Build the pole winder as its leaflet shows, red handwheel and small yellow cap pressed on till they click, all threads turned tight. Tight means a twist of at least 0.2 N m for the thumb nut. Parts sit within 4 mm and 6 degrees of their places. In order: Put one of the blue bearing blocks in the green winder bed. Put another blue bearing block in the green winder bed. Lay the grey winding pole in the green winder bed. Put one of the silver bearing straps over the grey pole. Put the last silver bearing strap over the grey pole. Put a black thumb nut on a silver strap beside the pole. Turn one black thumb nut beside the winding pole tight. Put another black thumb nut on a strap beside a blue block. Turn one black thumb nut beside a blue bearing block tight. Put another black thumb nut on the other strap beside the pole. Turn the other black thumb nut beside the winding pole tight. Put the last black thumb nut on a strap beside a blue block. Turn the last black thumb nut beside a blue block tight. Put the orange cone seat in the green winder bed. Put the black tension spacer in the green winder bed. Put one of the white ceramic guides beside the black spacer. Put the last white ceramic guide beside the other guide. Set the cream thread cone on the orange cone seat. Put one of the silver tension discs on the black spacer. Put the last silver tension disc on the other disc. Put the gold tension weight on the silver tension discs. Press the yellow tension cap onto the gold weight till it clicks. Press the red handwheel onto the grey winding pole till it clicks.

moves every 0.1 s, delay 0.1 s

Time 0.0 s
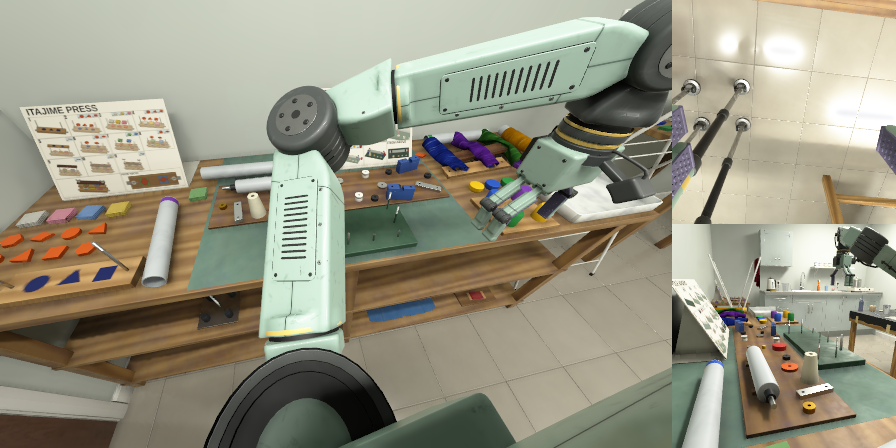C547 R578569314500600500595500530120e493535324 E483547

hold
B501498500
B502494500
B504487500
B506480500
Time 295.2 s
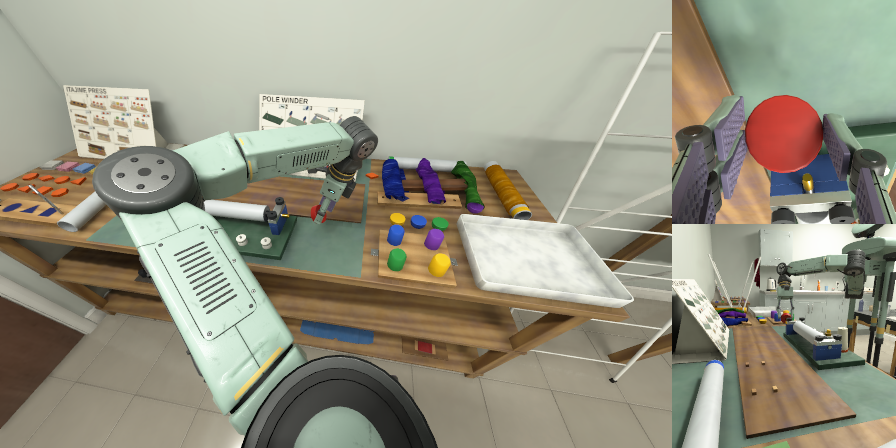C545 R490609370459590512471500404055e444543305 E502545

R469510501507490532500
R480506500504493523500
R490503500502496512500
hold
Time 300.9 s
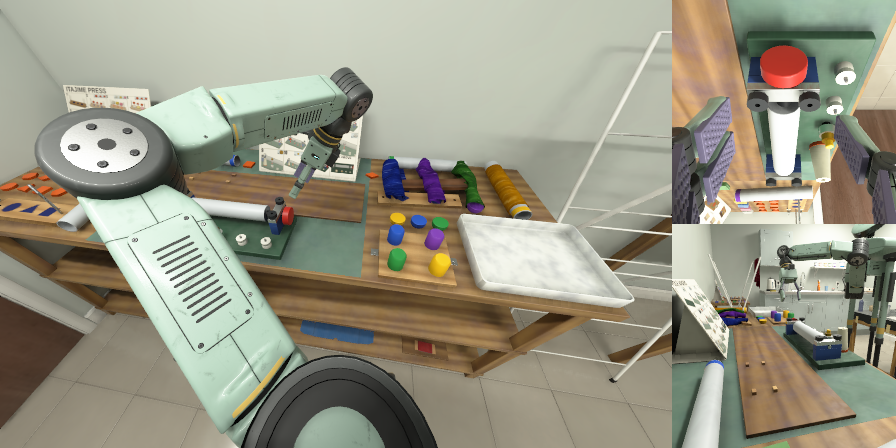C546 R477584370450586508484500401072e447531299 E502545

hold
hold
hold
hold
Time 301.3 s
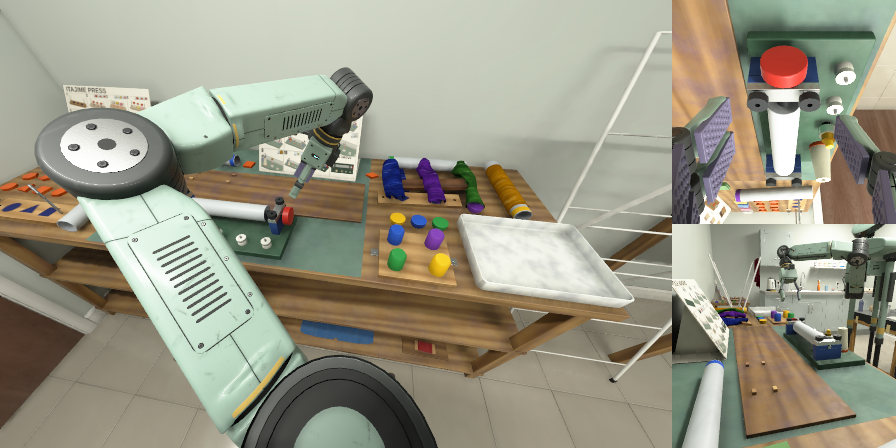C546 R477584370450586508484500401072e447531299 E502545

done
